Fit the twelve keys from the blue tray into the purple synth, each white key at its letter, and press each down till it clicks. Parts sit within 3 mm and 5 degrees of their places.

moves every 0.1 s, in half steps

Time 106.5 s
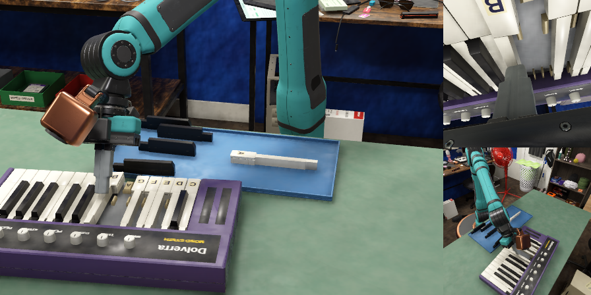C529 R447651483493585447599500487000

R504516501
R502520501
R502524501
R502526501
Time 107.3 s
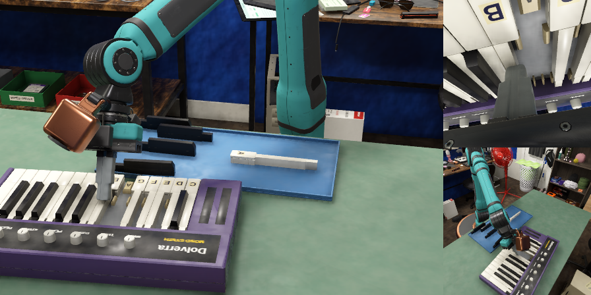C529 R448655483493584446599500487000

hold
R500498503
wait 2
R504488505
R513476509
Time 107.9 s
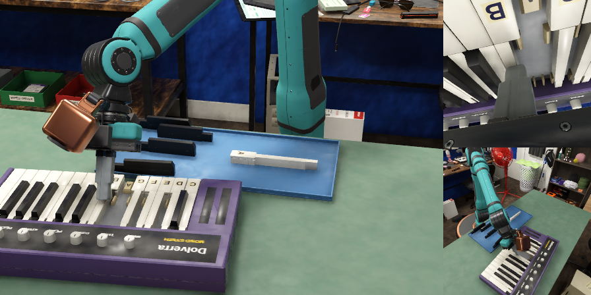C529 R448654483494585447599500487000

R534474524500490500500
R560480539500478500500
R586488555500458500500
R602492566500440500522
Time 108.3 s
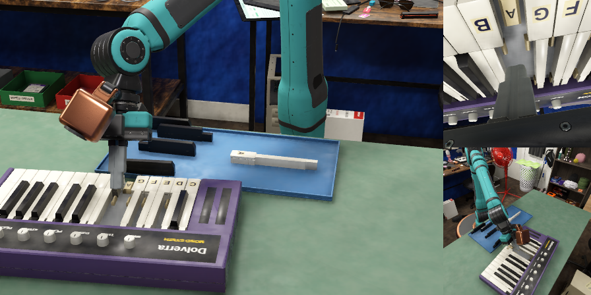C529 R455651488499585447600500497000

R615494573500426500500
R619496578500418500500
R622496580500416500500
R623496583500414500500
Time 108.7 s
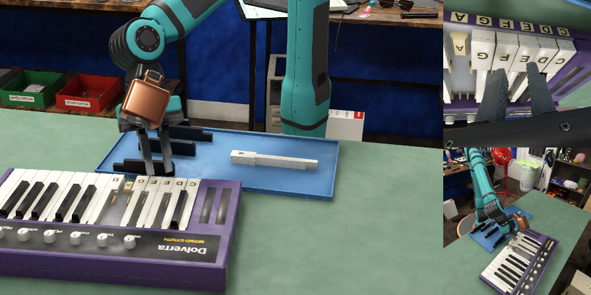C529 R471651498517585450594501533022

R623496583501414498500
R621496585501414498500
R620498583502416497500
R617500584501418498500
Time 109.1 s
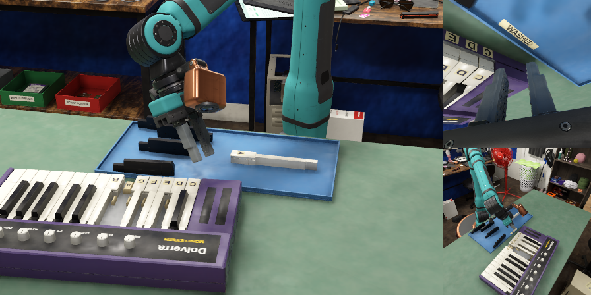C529 R493651513539585465565501576022

R609500578501422498500
R599502571501430498500
R584502561502448497500
R571504549502466497500
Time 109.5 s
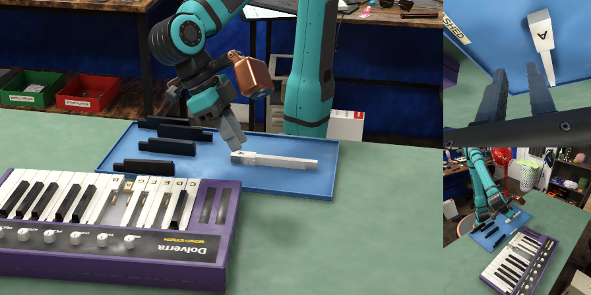C529 R509651525550585483530501595022

R557506537501482498500
R543506525
R529506515
hold
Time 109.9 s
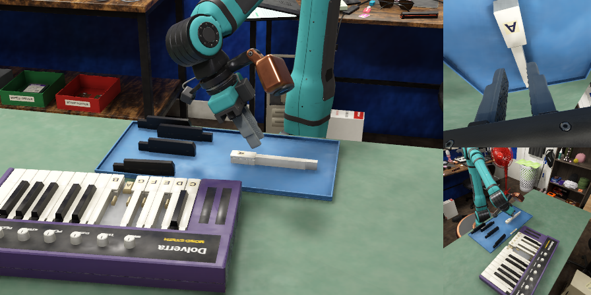C529 R517653530551585488522501597022

hold
hold
hold
R510502500
R520508499503500500500
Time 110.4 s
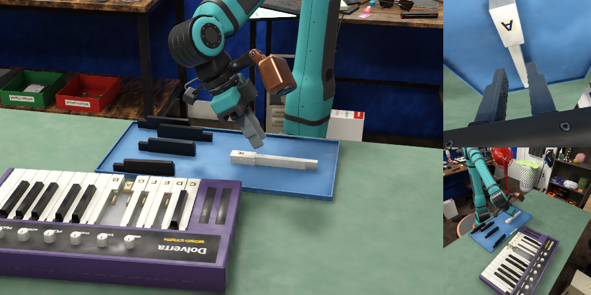C529 R518653530551585488522501597022

R529514496
R533520494
R531524495
R527528497
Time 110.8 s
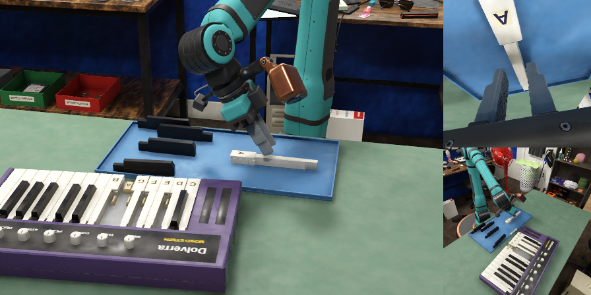C529 R522656529552585489522499597022

R521526498
R518522498
R511514498
R507510500499500502478
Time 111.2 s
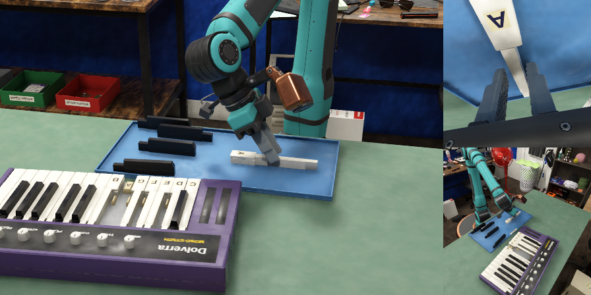C529 R526660528552585489522499597022

hold
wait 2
R502498501500500500500
R502486501
R497470500
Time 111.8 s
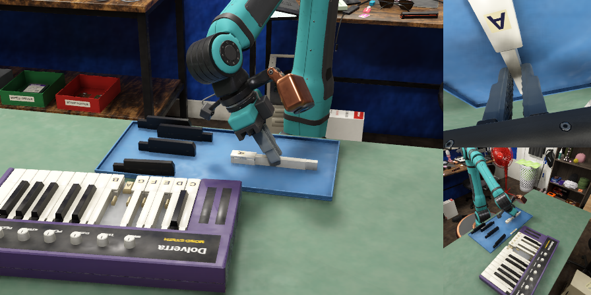C529 R526661528551585489522500597011

R481456489500506500500
R458450476500514500500
R429452455498534499500
R406456442498554499500
